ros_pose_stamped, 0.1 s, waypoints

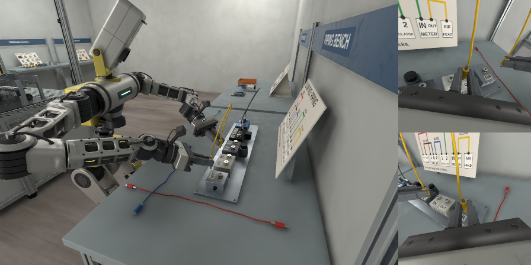R 510 -238 129, 82 41 -40, 46 -89 4, 12. L 530 -89 129, 73 -56 -39, -62 -78 -3, 12. Base. Camera 594 -809 497, -18 89 -42, 98 19 -2
right_pose: {position: {x: 0.5104, y: -0.2381, z: 0.1286}, orientation: {x: -0.811, y: -0.207, z: -0.535, w: 0.114}}
right_gripper: {position: 0.0125}
left_pose: {position: {x: 0.5298, y: -0.0893, z: 0.1291}, orientation: {x: 0.785, y: -0.283, z: 0.524, w: 0.169}}
left_gripper: {position: 0.0124}
base: {forward: 0.0000, left: 0.0000, turn_left: 0.000}

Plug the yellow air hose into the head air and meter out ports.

right_pose: {position: {x: 0.5304, y: -0.2218, z: 0.1194}, orientation: {x: -0.808, y: -0.200, z: -0.542, w: 0.115}}
right_gripper: {position: 0.0005}
left_pose: {position: {x: 0.5464, y: -0.1162, z: 0.1188}, orientation: {x: 0.784, y: -0.278, z: 0.529, w: 0.170}}
left_gripper: {position: 0.0003}
base: {forward: -0.0002, left: -0.0002, turn_left: 0.000}
